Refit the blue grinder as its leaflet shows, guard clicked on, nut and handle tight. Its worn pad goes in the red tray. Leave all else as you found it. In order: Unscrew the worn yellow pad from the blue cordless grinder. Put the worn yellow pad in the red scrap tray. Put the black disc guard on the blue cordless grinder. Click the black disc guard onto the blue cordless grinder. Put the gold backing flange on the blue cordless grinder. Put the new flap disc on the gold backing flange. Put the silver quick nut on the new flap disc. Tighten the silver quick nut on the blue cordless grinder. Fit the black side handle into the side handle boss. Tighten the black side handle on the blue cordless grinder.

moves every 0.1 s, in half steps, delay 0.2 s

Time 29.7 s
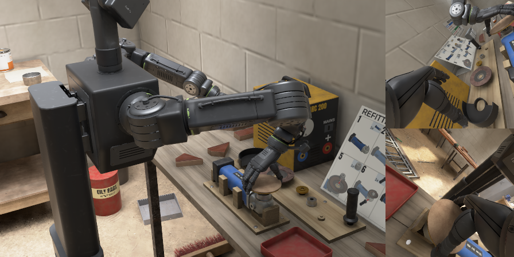C523 R544683561500600501420501440080t513485601i518597600m504592603r490589602l477587586e548594521 L532668644538592495415537539081t513510603i518411604m503410605r489410602l476412586e429611679

R497500498498422499500
R497500498498456499500
hold
R497500498
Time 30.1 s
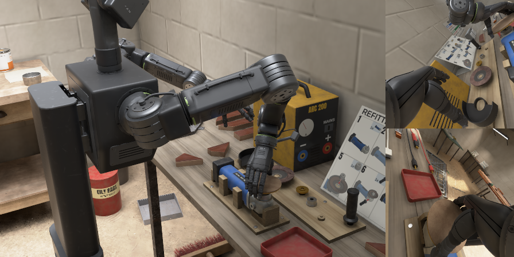C523 R544683561500600500467500406080t513485601i518596600m504592603r490589602l477587586e545590529 L532668645538592495415537539081t513510603i518411604m503410605r489410602l476412586e429611679

hold
Rm500497501
Rt497504501i499494502m500499500r501498501
Rt500501500i500499500m500500499r500499500
R497500498500504500500t500499499i500501499m500501499r500501500l500501499
R498500496500508500500t500498499i500502499m500502499r500501500l500502499e499502504
R500500497500518500500t497498499i500502499m500503499r500502499l500503498e500502500
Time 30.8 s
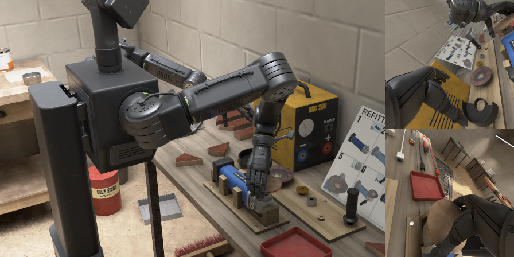C523 R544683561500600500471500404080t514484600i518597600m504592602r490590602l477587586e545589530 L532668644538592495415537539081t513510603i518411604m503410605r489410602l476412586e429611679

R500500497500534500500t498498499i500502498m500503498r500503499l500503498
R500498497500560500500t500494497i499505497m500507496r500509495l500508493
R500498497500594500500t499494496i499504497m500507496r500509495l499508493e513516460
R500500497502624501500t498497498i499502499r500508494l499507495
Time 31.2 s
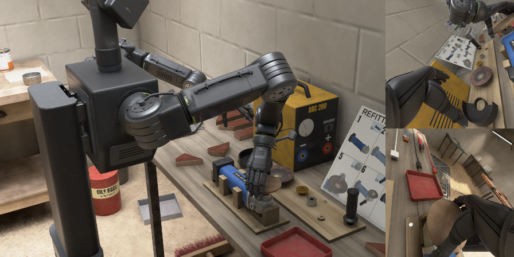C523 R544683561500600500463500407080t512482599i519599598m504595601r490592601l477590584e545590530 L532668645538592495415537539081t513510603i518411604m503410605r489410602l476412586e429611679

R500500497502642501500t501499499r500505496l500502499e523538408
R500500497502648501500m499501500r500503498l500501499e521552376
R498500496502650501500e513560353
R499500494502652501500e501570339
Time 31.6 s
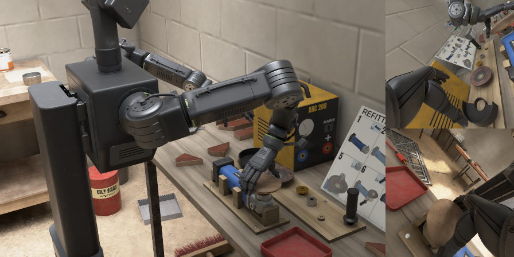C523 R544683561501600500412501452080t512476596i517603596m504602597r490602594l476599577e548595516 L532668645538592495415537539081t513510603i518411604m503410605r489410602l476412586e429611679

R499498494502652501500e487562342
R501496496502654501500
R501496496502654501500e466520368
R498496499502646501500e463506389
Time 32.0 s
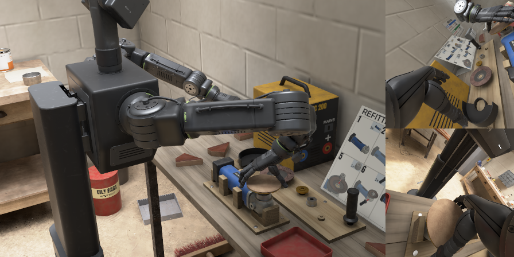C523 R544683561501600499403501522080t513476596i517603596m503603598r490603594l477597579e549602497 L532668644538592495415537539081t513510603i518411604m503410605r489410602l476412586e429611679

R498496499504630501500
R497496500506616499500e474478443
R496496502506604499500e482476463
R493496503504596501500i500499500e483508466
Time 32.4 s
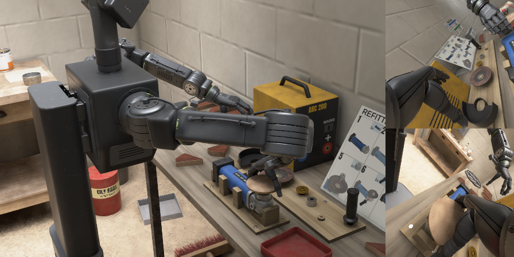C523 R545683560501600498456502590080t513476596i517603596m503603598r490603594l477597579e542603477 L532667644538592495415537539081t513510603i518411604m503410605r489410602l476412586e429611679

R490496503504592501500e480544459 Le503498500
R493496503504596501500e479568461 Le504500498
R499496502503614500500
R503494500502632497500
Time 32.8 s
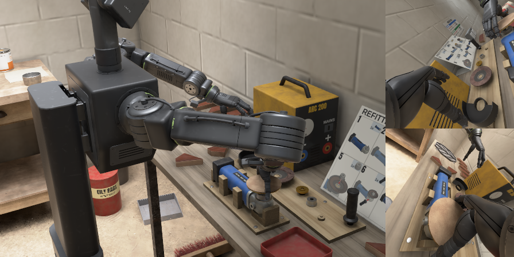C523 R544684560499600498508502600080t513476596i518602596m503603598r490603594l477597579e539607471 L532668644538592495415537539081t513510603i518411604m503410605r489410602l476412586e429611679

R503496502503646495500e521556544
R503494502505648493500e536542581
R498496506503632495500e554484621
R497496505502612497500e560408662 Le502500501
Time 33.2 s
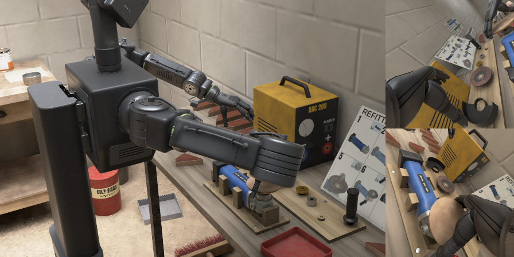C523 R544684560498600498563503577080t513476596i518602596m503603598r490603594l477597579e539614471 L532667644538592495415537539081t513510603i518411604m503410605r489410602l476412586e429611679

R499496502498600496500e550354687
R506496495495608497500e521342710
R510494490493624495500e493362708
R508492489493628495500e475396678
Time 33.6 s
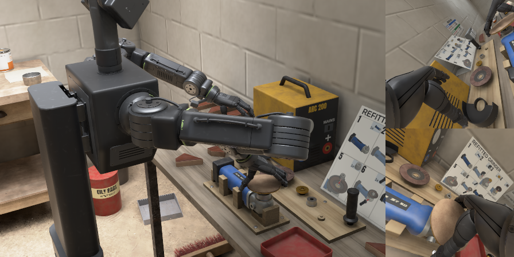C523 R543684562497600502599502515080t513476596i518602596m503603598r490603594l477597579e549600501 L532668644538592495415536539081t513510603i518411604m503410605r489410602l476412586e429611679

R504492491493620495500e468426643
R501494496495588497500e472452595
R500494497497552498500
hold
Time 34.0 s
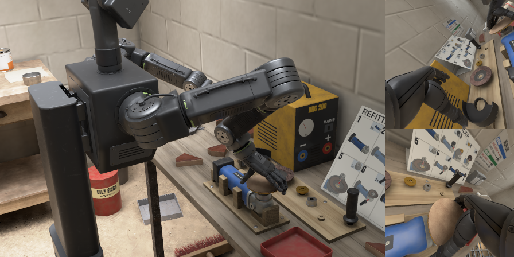C523 R544683561499600501587501451080t513476596i518602596m503603598r490603594l477597579e545586525 L532668645538592495415537539081t513510603i518411604m503410605r489410602l476412586e429611679

hold
hold
hold
R500500497500498500500t500503502i500496503m500496503r500496503l500496503e497494508
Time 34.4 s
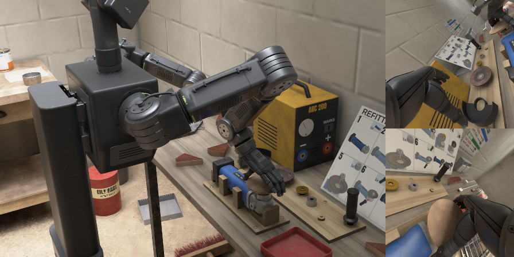C523 R544683561500600500578500438080t513476596i518602596m503603598r490603594l477597579e544585528 L532668644538592495415537539081t513510603i518411604m503410605r489410602l476412586e429611679

R501500498500494500500t500510506i500491506m500490506r500490506l500491507e494490513
R501500498500488500500t500512507i500488508m500487507r500487507l500492506e494486508
R500500497500480500500t500507504i500492504m500495502r500494504l500498501
R500500497500462500500t500503500i500497501m500503498l500502499
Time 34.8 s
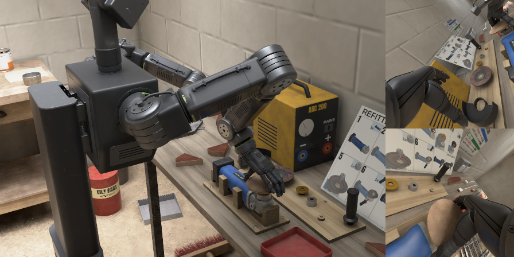C523 R544683561500600500579500439080t513480599i517597600m503596602r490597598l477590585e543583529 L532668644538592495415537539081t513510603i518411604m503410605r489410602l476412586e429611679

R500502497500442500500t500504500
R500502497499410502500t499503500e505488462
R498500496499382502500t499508503i501491504m500494503r500494501l500497502e519506411
R498500496500364503500t498509503i501490504l500496503e526530355
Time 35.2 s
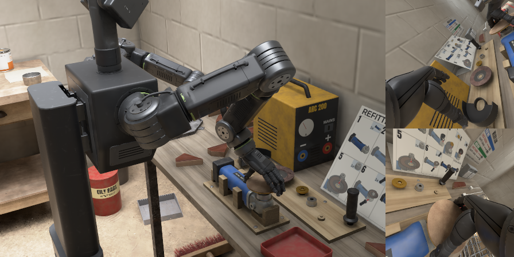C523 R545683561500600500588500453080t513482599i517597600m503595602r490593601l477589585e543582528 L532668644538592495415537539081t513510603i518411604m503410605r489410602l476412586e429611679

R496500495502354501500t498510503i501490504e523552311
R499500494503352500500t498510504i501489505m500497501r500497501e505558298
R499500494503352500500t498511503i500488505e486556312
R499500494503354500500t498512503i500486505e473544344
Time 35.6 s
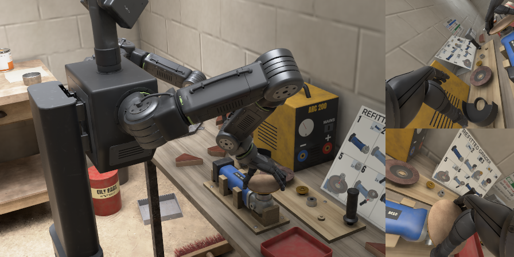C523 R544683561499600499596501530080t514485600i518597600m503591604r489589602l477586587e547587502 L531667644538592495416537539081t513510603i518411604m503410605r489410602l476412586e429611679

R500502493502360501500t497514503m500497500
R501502496503380500500t496513503m501496501
R502502497504404501500m501494501r501495501
R501502498504424501500e496508485
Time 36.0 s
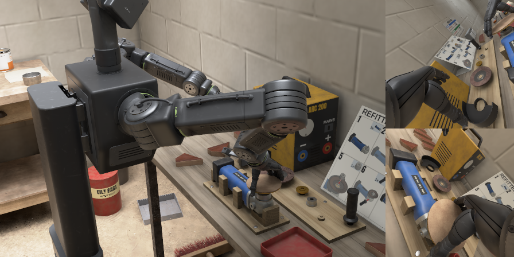C523 R544683560499600497546503589080t514486601i518599599m503592604r489590602l477586587e543591482 L532667644538592495415537539081t513510603i518411604m503410605r489410602l476412586e429611679

R504502498504436501500e501506498
R504502498503440500500e503516500
R504502501503432500500e501554481
R502502501502418501500t495511502i498485506r501494502e502588480
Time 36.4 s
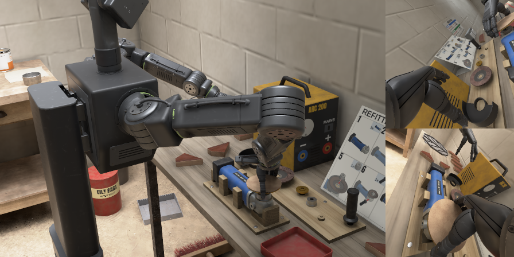C523 R544683560500600498503502600080t514486601i518598600m503592604r489590601l477586587e542592480 L532668644538592495415537539081t513510603i518411604m503410605r489410602l476412586e429611679

R500500500502404504500
R501500498504386505500
R500502500502370504500t494511502r502496501
R498502499502358504500e531538588
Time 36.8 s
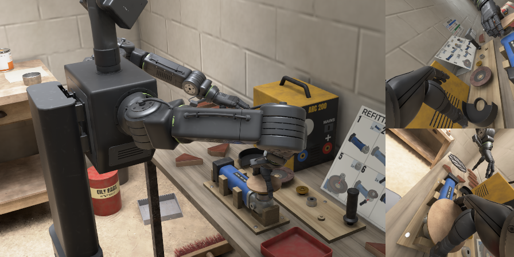C523 R544683560501600498460502592080t515486601i518599599m503592604r489589602l477586587e543604478 L531667644538592495415537539081t513510603i518411604m503410605r489410602l476412586e430611679

R498502499502352504500t493510502i499483506r502495501e534516615
R497500500500350503500e531498630
R497500500500350503500e523474641
R497500500499350502500e513452648
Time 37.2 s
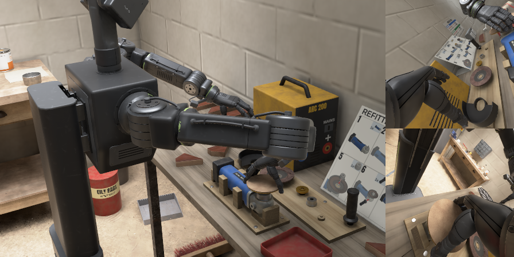C523 R545683560501600499412501547080t513486601i518599600m503592604r490590602l477586587e547608488 L532668644538592495415537539081t513510603i518411604m503410605r489410602l476412586e430611679

R497500500499350502500t497511502e498422660
R497500500497350500500e482412658
R498500499497352500500e472420641
R497500498497366500500e469438610
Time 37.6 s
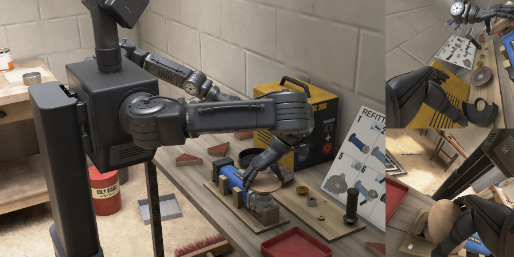C523 R545683560500600501409501458080t513485601i519597600m504591604r490589602l477586587e549597515 L532668644538592495415536539081t513510603i518411604m503410605r489410602l476412586e429611679

R497500498497384500500
R498500496497420500500
hold
hold
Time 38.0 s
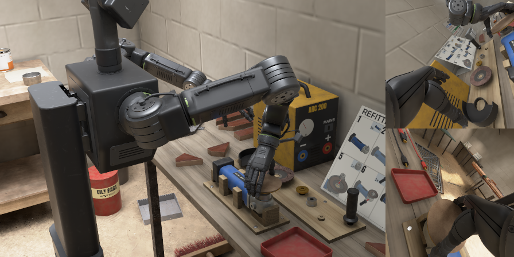C523 R545682561500600501460501409080t514486601i519597600m504591604r490589602l477586587e545589529 L532668645538592495415537539081t513510603i518411604m503410605r489410602l476412586e429611679

Rt496510502i498485505r501494502
hold
hold
Rt498506502i499492504m500497501r501497501
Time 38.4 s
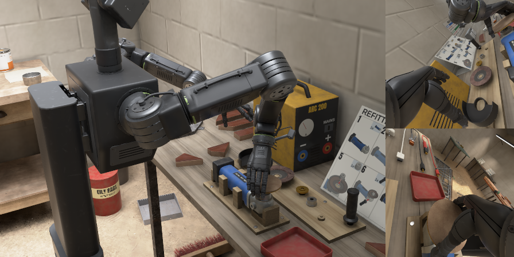C523 R545682561500600500472500404080t513485601i518596600m503591604r490589602l477586587e544589530 L532668645538592495415537539081t513510603i518411604m503410605r489410602l476412586e429611679

R497502498500502500500t500501500i500499500m500499500r501500500
R497502498500506500500t500500499i500500499m500501500r500501500l500501499
R497502498500512500500t500499499i500500499m500502498r500502499l500502499
R500500497500526500500t499499499i500502499m500503498r500502499l500503498
R500498497500548500500t497498499i500503498m500503498r500503498l500503498e506510487
R500498497500582500500t501493497i499506496m500509495r500509495l500507495
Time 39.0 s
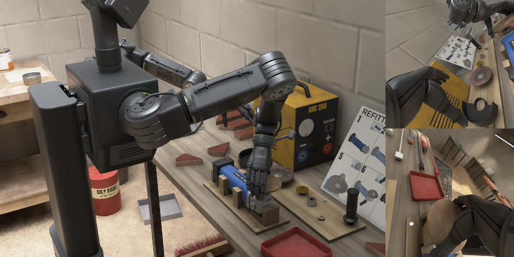C523 R544683561500600500468500405080t514483599i519598599m503593603r490591602l477588586e545589530 L532668644538592495415537539081t513510603i518411604m503410605r489410602l476412586e429611679

R500500497500614500500t499492495i499503497m500508495r500509495l500508494
R500500497502636501500t498495497i499501499r500509495l499510492
R501500496502646501500t499500498e522546388
R501498496502650501500t501501500r500502498e517554365
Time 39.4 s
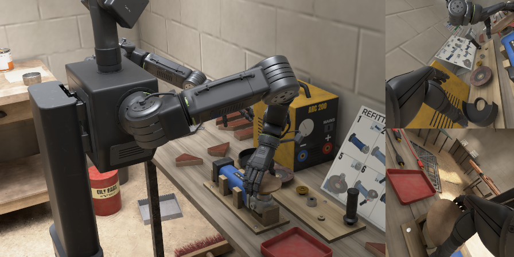C523 R544683561500600499429500429080t512475596i518603596m503601598r490600597l477593582e547593523 L532668645538592495415537539081t513510603i518411604m503410605r489410602l476412586e429610679

R499500494500652500500e506564345
R499498494500652500500t501500500l500501499e492564341
R501498496502654501500
R500496497503654500500e468530361
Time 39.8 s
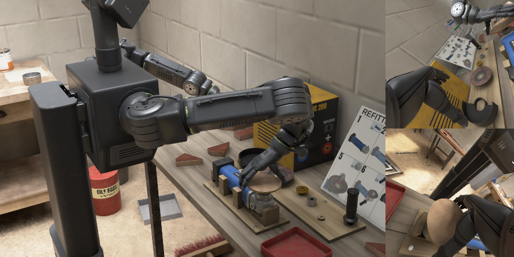C523 R544683561501600499400501504080t512476595i518602596m503602597r490603594l476599577e549601500 L532668644538592495415537539081t513510603i518411604m503410605r489410602l476412586e429610679

R500496497503650500500
R498496499504636501500e464502401
R497496500504622501500
R497496500504610501500e480474459
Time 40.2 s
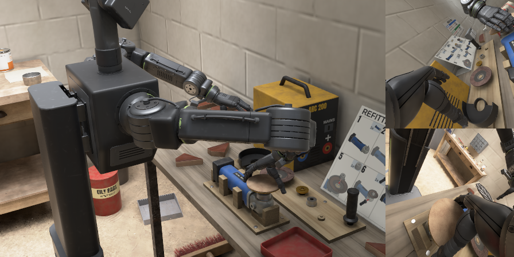C523 R545683560501600498436503577080t512477596i518602596m503602597r490603594l476599577e544604480 L532667644538592495415537539081t513510603i518411604m503410605r489410602l476412586e429611679

R493496503504600501500e484486467
R492494504504592501500e482526460 Le500504500
R492496504504592501500
R497496500504606498500
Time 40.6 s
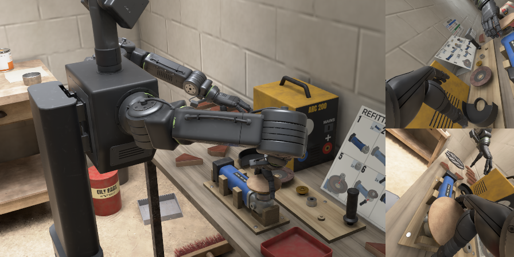C523 R545683560500600497492503600080t512477596i518603596m503602597r490603594l476599577e541602473 L532668644538592495415537539081t513510603i518411604m503410605r489410602l476412586e430610679

R502496501502624497500
R503494502503642495500
R505494503503650495500e529554567
R501494506503640495500e545518600
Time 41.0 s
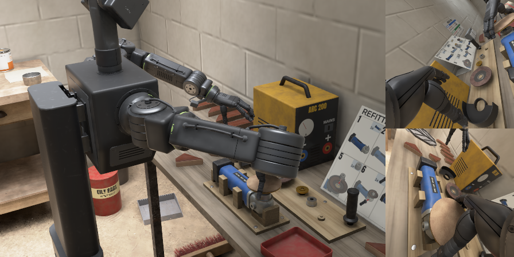C523 R544683560498600497548503588080t512477596i518603596m503602597r490603594l476599577e539613471 L532667644538592495416537539081t513510603i518411604m503410605r489410602l476412586e429611679

R495496507502622497500e559442646
R496496502501606496500e552372683
R502496497496610495500e531336713
R510494490493624495500e501348714
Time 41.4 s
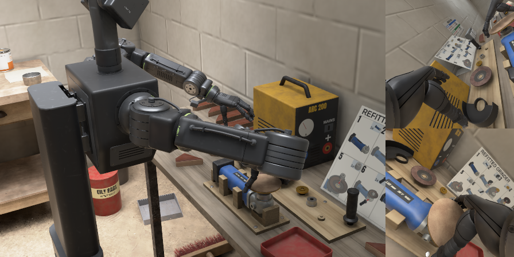C523 R543683561497600501595503532080t512477596i518603596m503602597r490603594l476599577e547609490 L532668644538592495415537539081t513510603i518411604m503410605r489410602l476412586e429611679

R508492489492632494500e479382693
R507492490493624495500e467416655
R502492494495596497500e469446610
R501494496497558498500
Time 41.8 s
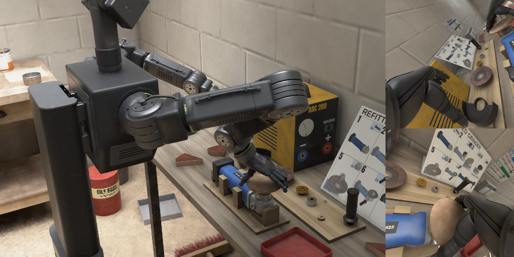C523 R544683561498600502594502467080t512477596i518603596m503602597r490603594l476599577e547589520 L532668645538592495415537539081t513510603i518411604m503410605r489410602l476412586e429611679

hold
hold
hold
hold
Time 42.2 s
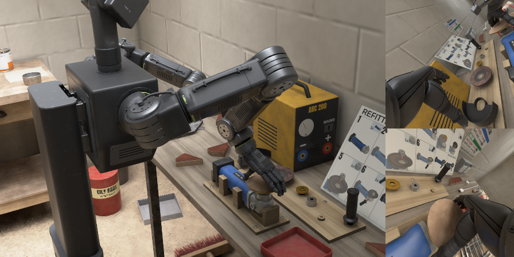C523 R544683561500600501579500438080t512477596i518603596m503602597r490603594l476599577e544585527 L532668645538592495415537539081t513510603i518411604m503410605r489410602l476412586e429611679

R498498499500498500500t500502502i500497502m500497502r500497502l500497502e495494507
R501500498500496500500t500508506i500491506m500492506r500492505l500492506e493488510
R500500497500488500500t500512507i500488508m500488507r500488507l500489508
R500500497500480500500t500508504i500491505m500494503r500494504l500495503
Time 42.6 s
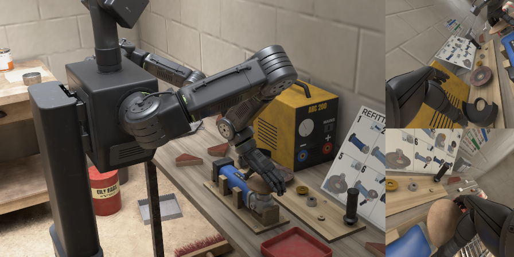C523 R544683561500600500579500438080t512478597i517601597m503601599r490601595l476596579e544584528 L532668644538592495415537539081t513510603i518411604m503410605r489410602l476412586e429611679

R500500497498462499500t501503500i500498500m500503498l500502498
R500502497500442500500t500503500i500497500m500505497
R500502497500408500500t499503500i500496501m500501499l499504497
R498500496499380502500t498509504i501491505m500494503r500494502l499498501e520506406
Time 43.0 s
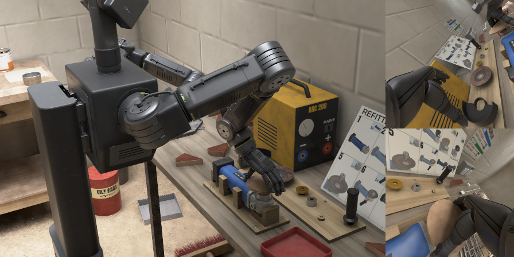C523 R545682561500600500586500449080t513481599i517597600m503595602r490593600l477588586e543582528 L532668644538592495415537539081t513510603i518411604m503410605r489410602l476412586e429611679

R496498495499360502500t497511504m500493503e527530353
R497500493502352501500t498512504i501491504r500495501e523552308
R497502493502348501500t499513504i500487505m500497501r500498501e506556294
R500502493503348500500t498513504i499486505r500497501e484558310
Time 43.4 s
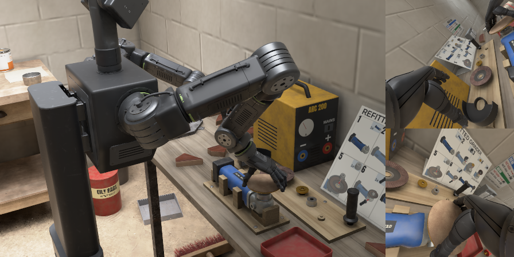C523 R545682561499600499599501511080t513483600i518598600m503591604r490589602l477584588e546584510 L531668645538592495416537539081t513510603i518411604m503410605r489410602l476412586e429611679

R500502493503356500500t496513504m500497501e474542342
R502502494503364500500t495514503i499487505m500496501e473530386
R502502494503382500500t495516503i499487505e479518432
R502502497504404501500e488512465
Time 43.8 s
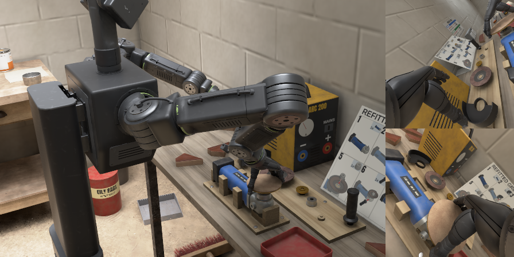C523 R544682561500600498560502580080t514484601i518597600m503591604r489589602l477584588e544591484 L531667644538592495415537539081t513510603i518411604m503410605r489410602l476412586e429611679

R504502498504424501500t495513503m501494501r501494502l500502499
R506502499504436501500t494512502i500484506r502496501e502502504
R504502501503440500500e504518498
R504504501503432500500e500564476
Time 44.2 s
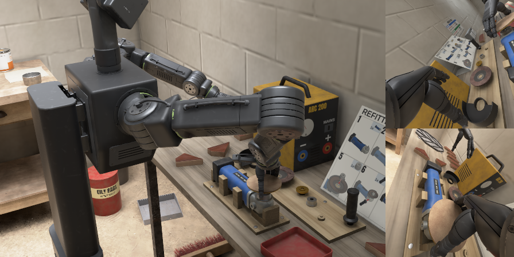C523 R544682560500600498510502599080t514486602i518599599m503592604r489591602l477585587e542591480 L532668644538592495415537539081t513510603i518411604m503410605r489410602l476412586e430611679

R503504500502412501500
R501502498502390504500t493512502i498485505l500499500
R500502500503370507500
R500502500503358507500
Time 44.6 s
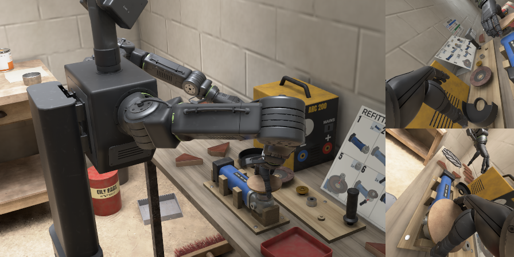C523 R545682560502600498471503596080t514486601i519598600m504592604r490591601l477586587e543601478 L531667644538592495416537539081t513510603i518411604m503410605r489410602l476412586e429611679

R499502502504350505500t494511502r501495502l499502499e534534602
R499502502502348504500e533512621
R499502502500348503500e528486637 Le503500500
R498502503500348503500t495511502i498485505r501493502e519462647
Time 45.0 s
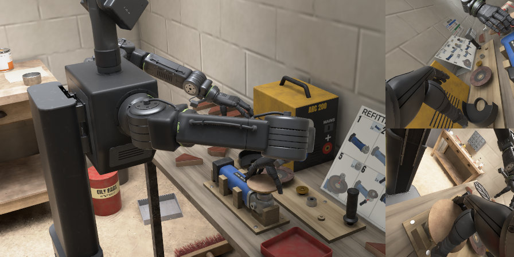C523 R545682560501600499412501548080t512486601i519597600m504592604r490591602l477584588e547608490 L532667644538592495415537539081t513510603i518411604m503410605r489410602l476412586e430611679

R496500502499346502500e505432663
R496500502497348500500e490418664
R497500500497364500500e478420646
R496500499494386501500t495511502i498487505e474440614
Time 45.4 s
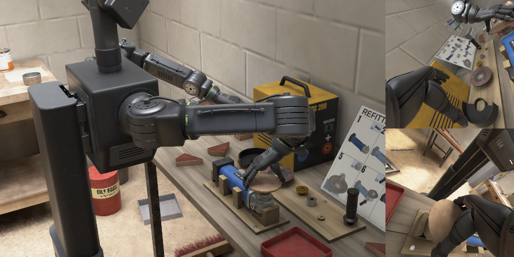C523 R545682560501600502406501467080t513485601i518596600m504591604r490590602l476585588e549599513 L532668644538592495415536539081t513510603i518411604m503410605r489410602l476412586e429611679

R497498498496424502500
R497496498
R497492498e493488520
R497488498e494486513
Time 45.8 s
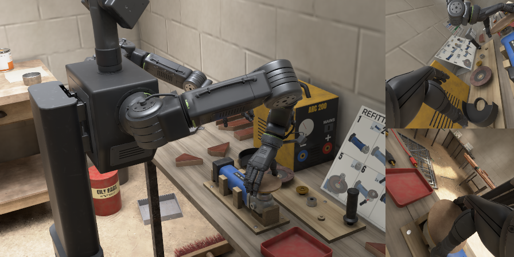C523 R545682561500600500440500420080t513485601i518597600m504591604r490590602l476585588e546591526 L532668645538592495415537539081t513510603i518411604m503410605r489410602l476412586e429611679

R497482498e494482508
R496478499e494482505
R496474499e493478503
R497472498e492476504
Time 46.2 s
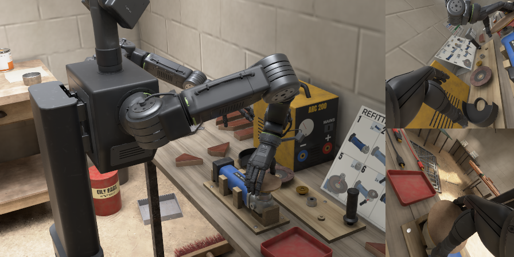C523 R545680560500600500443500418080t512485601i518596601m504591604r490590602l476585588e545588527 L532668644538592495415537539081t513510603i518411604m503410605r489410602l476412586e429611679

R498466499e489470505
R500466497t498510502m501493501r501493502e489470505
R500474497
hold
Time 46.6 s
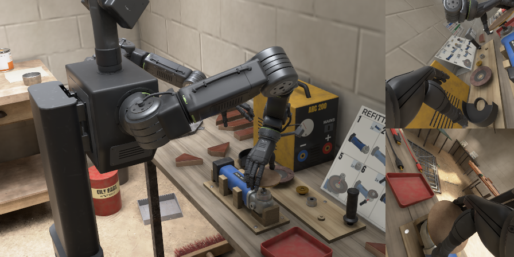C523 R545676561500600500443500418080t511485601i518596601m504592604r490590602l476585588e544583528 L532668644538592495415537539081t513510603i518411604m503410605r489410602l476412586e429611679

hold
hold
hold
R507498480501528498500
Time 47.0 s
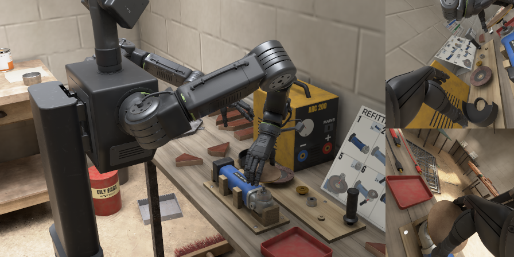C523 R545673561500600500443499418080t512486601i518596601m504591604r490590602l476585588e543582528 L532668644538592495415537539081t513510603i518411604m503410605r489410602l476412586e429611679

R513498460501560498500e518516432
R522498437501594498500e526528384
R526500421500616500500t499510502m500493501r501492502e523544345
R530500411500630500500e511556317
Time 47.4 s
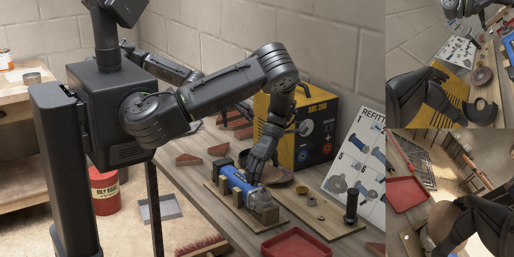C523 R546673556500600500424500434080t512486601i518596601m504591604r490590602l476585588e545583519 L532668645538592495415537539081t513510603i518411604m503410605r489410602l476412586e429611679

R531500407500638500500e492564303
R534498397500640500500e465568292
R538500387500642500500e440574294
R540506381502642501500e416578304
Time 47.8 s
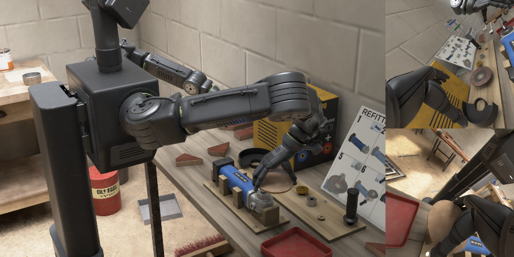C523 R552673542501600500400501502080t514486601i518596601m503591604r490590602l476585588e545592488 L532668644538592495415537539081t513510603i518411604m503410605r489410602l476412586e429611679

R540516381502642501500t496510502m501493501r502493502e399572327
R533542401500642500500e396566359
R523568426500642500500e404558393 Le501504498
R514594456500636500500
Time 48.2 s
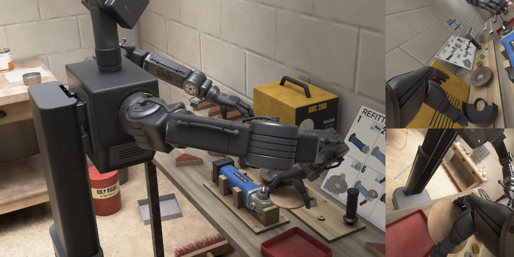C523 R558676524500600500431500573080t513485601i518596601m503591604r490590602l476585588e531604459 L532667644538592495415537539081t513510603i518411604m503410605r489410602l476412586e429611679

R506604477500626500500
R500594493501602498500
R497576498501578498500
R496548502502550497500
